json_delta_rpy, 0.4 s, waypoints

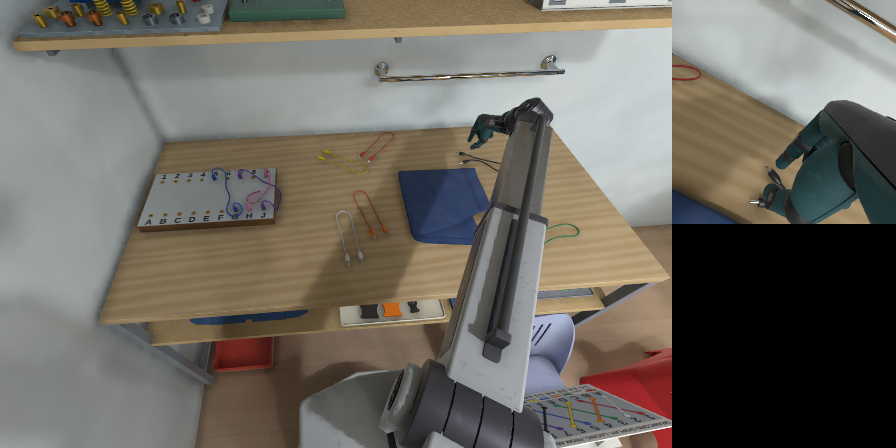R 824 -348 937, 8 21 -97, 100 -4 8, 4, tips 15 31 122, 16 64 122, 6 36 86, -9 32 78, -19 32 70. Base. Head -5 53. Camera 28 164 1606, 60 -5 -80, -8 -100 0

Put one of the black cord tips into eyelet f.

{"arm": {"position": {"x": 4.8, "y": 8.0, "z": -11.9}, "rotation": {"roll": -22.1, "pitch": 5.7, "yaw": 13.0}, "thumb": {"thumb_x": 0.1, "thumb_y": -0.1, "thumb_z": 0.0}, "index": {"index_x": 0.0, "index_y": 0.2, "index_z": 0.3}, "middle": {"middle_x": 0.0, "middle_y": 0.1, "middle_z": 0.1}, "ring": {"ring_x": -0.1, "ring_y": -0.1, "ring_z": -0.3}, "little": {"little_x": 0.1, "little_y": 0.2, "little_z": 0.4}}, "base": {"forward": 0.1, "left": -0.2, "turn_left": 0.0}}
